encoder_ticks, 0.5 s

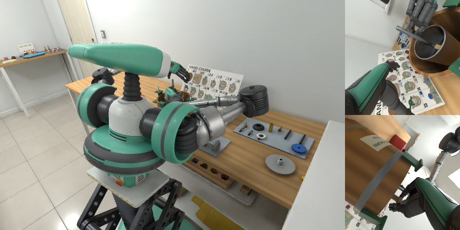R joints 113 33 -109 136 -9 -60 16, 487 77 215, 99 8 -6, -8 100 -2, 6, tips 16 31 124, 16 59 125, 7 45 63, -10 43 56, -22 42 51. L joints 109 53 -80 86 114 -65 -71, 626 172 225, 45 -3 -89, 7 100 0, 96, tips 15 26 115, 21 -119 116, 4 -120 117, -13 -120 113, -27 -114 95. Torso joints 154. Base. Camera -322 -496 669, 67 53 -52, 57 -82 -9
3331,2429,813,3590,1941,1366,2232,6,16,31,124,16,59,125,7,45,63,-10,43,56,-22,42,51,3287,2647,1143,3031,3342,1306,1239,96,15,26,115,21,-119,116,4,-120,117,-13,-120,113,-27,-114,95,154,0,0,2048

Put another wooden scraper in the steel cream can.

3329,2428,814,3591,1941,1364,2231,0,17,43,121,18,48,122,7,45,62,-10,43,56,-22,42,51,3287,2647,1143,3031,3342,1306,1239,96,15,27,115,21,-119,116,4,-120,117,-13,-120,113,-28,-116,93,154,0,0,2048
